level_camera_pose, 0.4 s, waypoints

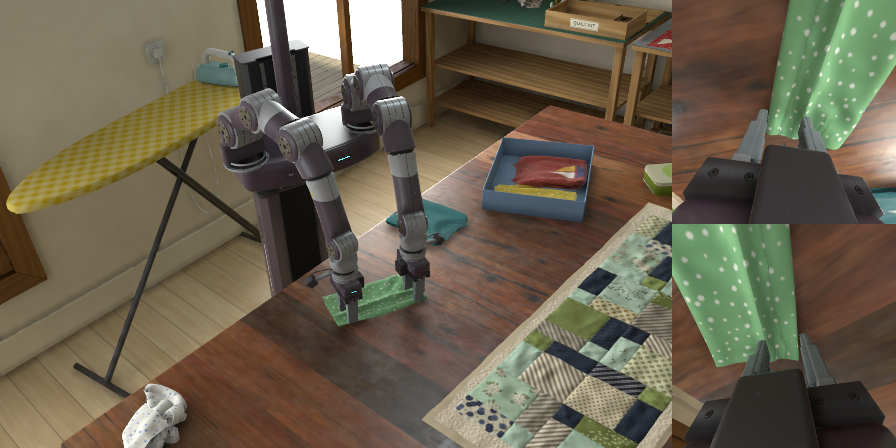R -69 1182 1321, -1 100 2, 41 2 -91, 42. L 109 1183 1393, -1 100 2, -41 -3 91, 43. Base. Camera 1214, -5 56 83, 100 9 0
R483795580499600502541502409042 L527796598499600502459497591043 B500500500

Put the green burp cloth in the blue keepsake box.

R483800580499600502541502409042 L527800598499600503459497591043
